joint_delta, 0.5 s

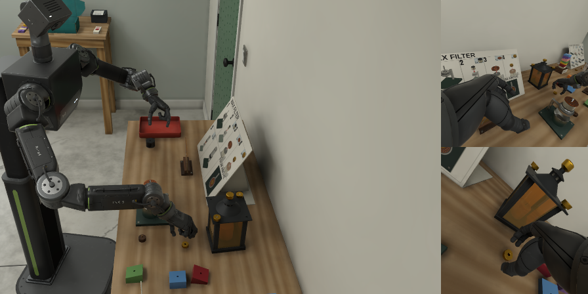R joints 42 48 -46 75 51 -51 14, 616 -343 49, 0 0 -100, 100 10 0, 42, tips 13 12 104, 20 67 105, 5 67 105, -8 34 56, -18 33 50. L joints 42 42 -45 132 44 -67 86, 460 28 253, 0 -71 -71, -100 0 0, 37, tips 12 -5 105, 13 -73 106, 6 -37 62, -8 -33 55, -18 -32 50. Torso joints 830. Base. Camera 762 -1342 1096, -3 83 -56, 99 9 7

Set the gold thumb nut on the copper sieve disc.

R504456495393519555432489t500505500i500496500m500496500l500499500 L500500500501500500500501t500500500i500500500m500500500r500500500l500500500 B500500500
